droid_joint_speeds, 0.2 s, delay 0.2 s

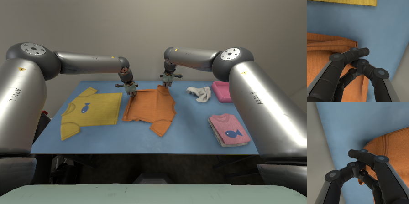R joints 101 4 -126 51 -55 15 -35, 777 -100 83, 35 0 -94, -94 1 -35, 0, tips 0 6 139, 23 -8 140, 0 18 150, -23 -9 140. L joints 104 20 -126 77 -52 2 -30, 711 158 52, 35 0 -94, 94 0 35, 0, tips 0 -6 141, 23 12 140, 0 -18 151, -23 10 140. Torso joints 659. Base. Head 0 49. Camera 138 1 602, 66 0 -76, 0 -100 0

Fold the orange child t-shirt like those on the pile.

[0.02, 0.03, 0.02, 0.06, -0.01, -0.03, 0.02, 1.00, 0.000, 0.000, 0.000, 0.000, 0.000, 0.000, 0.000, 0.000, 0.000, 0.000, 0.000, 0.000, 0.01, 0.01, 0.00, 0.04, -0.01, -0.02, 0.01, 1.00, 0.000, 0.000, 0.000, 0.000, 0.000, 0.000, 0.000, 0.000, 0.000, 0.000, 0.000, 0.000, 0.000, 0.000, 0.000, 0.00, 0.00, 0.00]
